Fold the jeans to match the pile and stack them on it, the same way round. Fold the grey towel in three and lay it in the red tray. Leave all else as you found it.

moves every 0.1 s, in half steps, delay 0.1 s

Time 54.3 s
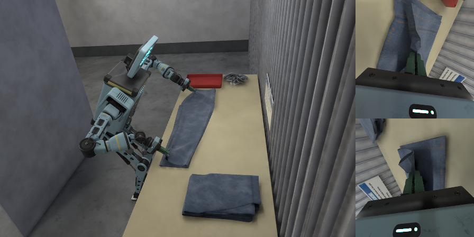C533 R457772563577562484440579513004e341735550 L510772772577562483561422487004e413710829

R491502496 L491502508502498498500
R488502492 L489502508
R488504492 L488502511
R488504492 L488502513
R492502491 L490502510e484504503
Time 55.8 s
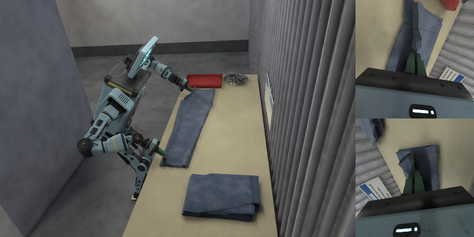C533 R454773561577562484440579513004e336737553 L506773775577561483560421487004e408710830

R500500502498502498500 L498502500
R504502507498502498531 L496504499502498500531
hold
R500500502 L498500500
L500500498
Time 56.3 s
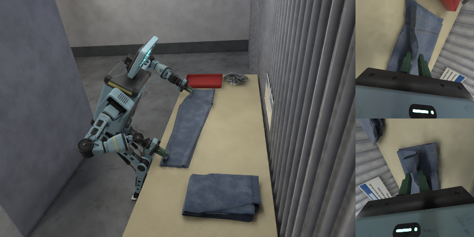C533 R454773562577561482440579513026e337737553 L505773775577561484560421487025e408710830

hold
hold
hold
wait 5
R490500500501500504500 L489500506501500504500
R475498499502500510500 L478498511502500510500
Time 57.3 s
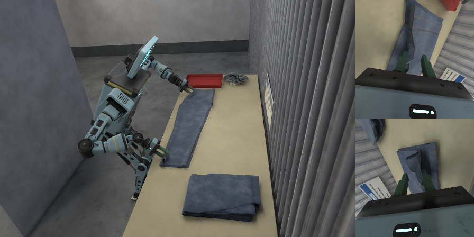C533 R453773562576562483439578513035e336737553 L504774775577562484561422486035e407710830

R463492497503500516500 L468490515503500516500
R456486495504500520500 L463484518504500522500
R464480493505500525500 L467480517503500526500
R474476493506498527500 L476474513504500528500e486494503
R484470491506498527500 L484470509506500529500
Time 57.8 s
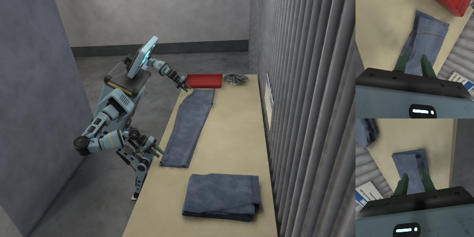C533 R444769561564575486427566516035e332733554 L496770779564575486574434484035e401706831

R488466492506500527500 L489466506506500527500
R488462492506502529500 L489462506506500527500
R490456492506500529500 L491454506506500527500
R496456493506500527500 L496456503506500529500
R502458491506500527500 L502458500506500529500
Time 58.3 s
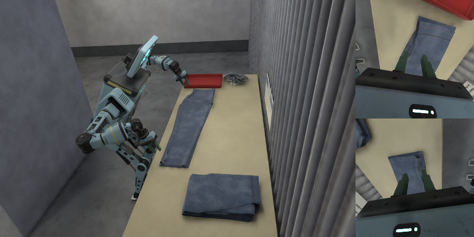C533 R441759559543590491412544519035e342724547 L493758781542590491588457481035e405706831

R512462489506500527500 L510460498505500525500
R522462487505500524500 L516462497504500522500
R526464487504500522500 L520464496504500522500
R528466488504500520500 L522464496506498519500
R530466488504500518500 L524466495506498517500
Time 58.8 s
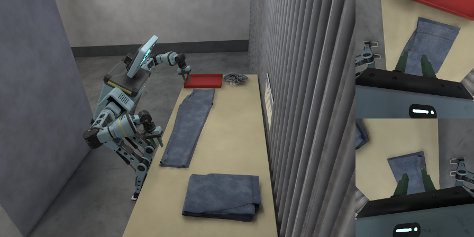C533 R446747556519598496404520521035e361708541 L497747780519598495596480479035e424708826

R530468488501500516500 L524468495504500518500
R524474489501502514500 L519474494503500514500
R519482492502500510500 L514482497502500508500
R509490496 L506492499501500504500
hold
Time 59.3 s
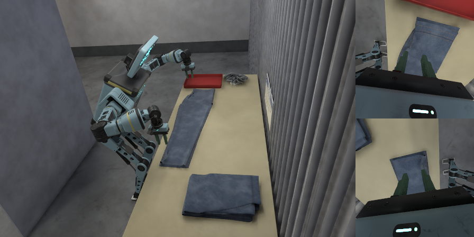C533 R452741554509600498403509521035e372700541 L501741779509600497597491479035e434708822

L500500500
hold
R500502500500502500535
R502506500500508500500 L500500500
R506510499502516502500
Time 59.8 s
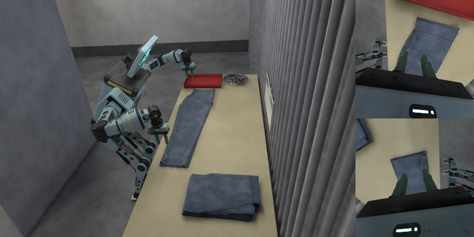C533 R452741554509600498403509523054e372700541 L501741779508600498597491479035e435708822

R509516496502524502500
R511520494502530502500
R511520494505532503500
R511520496505534503500
R509520496504534501500
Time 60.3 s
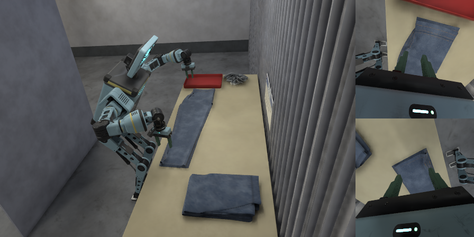C533 R455745553506600499412506546070e375699541 L501741779508600498597491479035e435708822

R509520496504534501500e510506500
R511520496504534501500
R511520496503534504500
R509518496503532504500
R509518496504532501500
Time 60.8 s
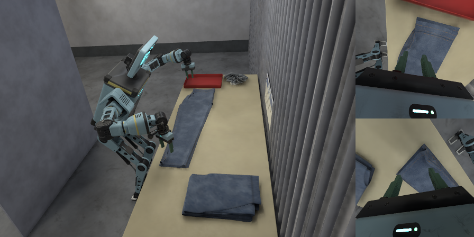C533 R458752552504600501434502575070e379699541 L501741779508600498597491479035e435709821

R510518498504534501500
R507518496505534503500
R507518496504534501500
R508516498502532502500
R508516498503532504500
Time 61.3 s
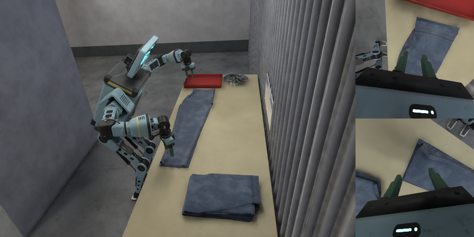C533 R460756551503600503461498592070e382698542 L501741779508600498597491479035e435709821

R508516498505534503500
R505516497504534501500
R505516497504534501500
R504516499504534501500e504508499
R504514499502532502500e506512499
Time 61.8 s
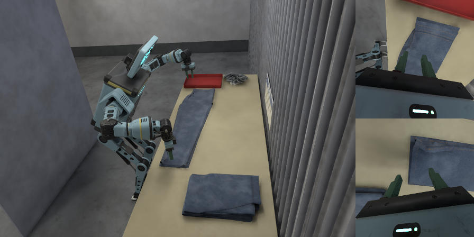C533 R462760550502600507490494599070e384698542 L501741779508600498597491479035e435709821

R504514499503532504500e502508500
R504514499505532503500e506502501
R502522500504528501500
R502532502502522500500
R502546502500512500500
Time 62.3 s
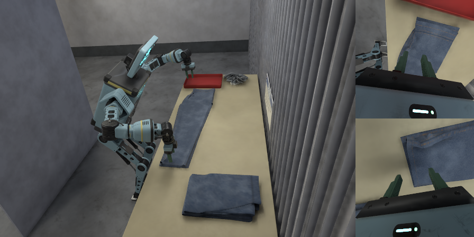C533 R463766550502600509519491598070e385700542 L501741779508600498597491479035e435709821

R502554502
R500550502
R500534502502500500500
R500516500
R500506500500500500500
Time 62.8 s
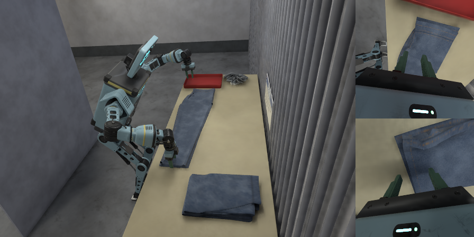C533 R463777551502600510522490597070e387702542 L501741779508600498597491479035e435709821

hold
hold
hold
R500502500
R500504500
R500506500
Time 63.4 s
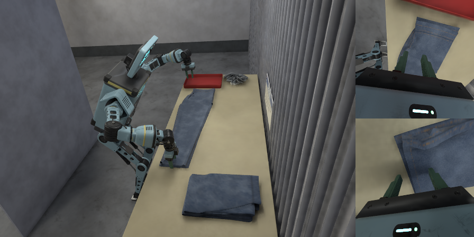C533 R463778551502600509522490597070e387703542 L501741779508600498597491479035e435709822

R500506502
R500508502
R500508500
R500506500
R500506500
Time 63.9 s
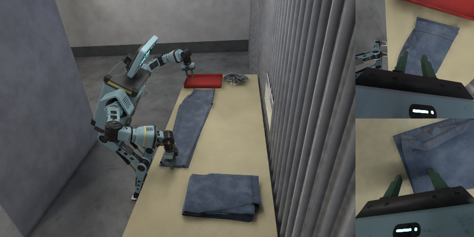C533 R463780551502600509522490597070e388703542 L501741779508600498597491479035e435709822

R500506502
R500506502
R500506500
R500506500
R500506500
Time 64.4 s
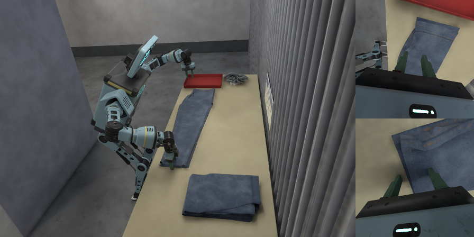C533 R464781551502600509522491597070e388703542 L501741779508600498597491479035e435709821

R500508500
hold
hold
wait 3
R500508500500500500500
R500510500498498500500
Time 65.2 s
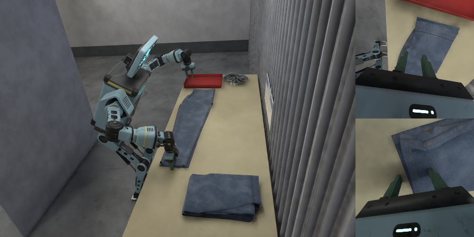C533 R464782551502600508522491597070e389703542 L501741779508600498597491479035e435709822

R500508500498498500500
hold
R500506502502498500494
R501506506
R502508508502500500487
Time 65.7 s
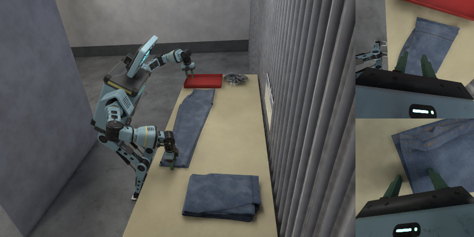C533 R464782551501600507521493597069e389703543 L501741779508600498597491479035e435709821

R502506508502500500500
R501506506502500500493
R502506508
R501506506502500500493
R502508508
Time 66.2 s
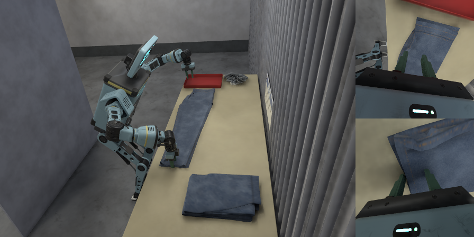C533 R464782553502600508521492597050e390703543 L501741779508600498597491479035e435709821

R501506506502500500493
R500508508504500499500
R499508506504500499493
R500508508
R501506506504500501493
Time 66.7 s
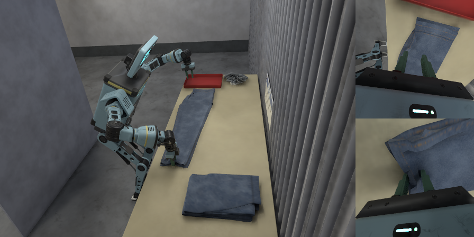C533 R465782555503599511521488597031e390703543 L501741779508600498597491479035e435709821

R500506508506500501500
R499506506506500499493
R500506508508500498500
R502506508506502499491
R502506510502500500491
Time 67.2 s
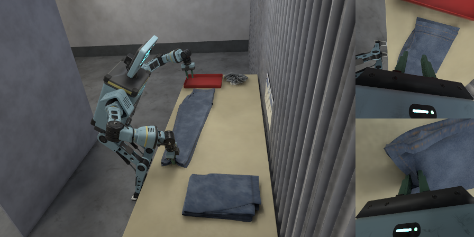C533 R465782557504599516520483596019e389703543 L501741779508600498597491479035e435709821

R502506510500500500493
R501506506500500500493
R498506502500500500494
R498508500500500502494
R500508500500500502495
